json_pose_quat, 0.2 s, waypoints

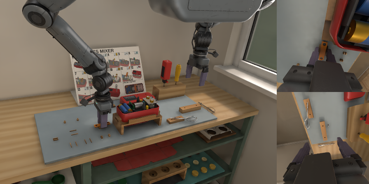R 254 -257 201, 0 0 -100, 100 5 0, 94. L 263 225 34, 0 0 -100, -100 -4 0, 29. Base. Camera -599 491 642, 80 -41 -44, -42 -91 7
{"right": {"position": [0.254, -0.257, 0.201], "rotation": [0.001, -0.690, -0.724, -0.001], "gripper": 0.094}, "left": {"position": [0.263, 0.225, 0.034], "rotation": [0.000, -0.722, 0.692, 0.001], "gripper": 0.029}, "base": [0.000, 0.000, 0.000]}

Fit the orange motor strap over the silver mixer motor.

{"right": {"position": [0.255, -0.258, 0.200], "rotation": [0.000, -0.691, -0.723, -0.001]}, "left": {"position": [0.263, 0.225, 0.054], "rotation": [0.000, -0.722, 0.691, 0.003], "gripper": 0.010}, "base": [0.000, 0.000, 0.001]}
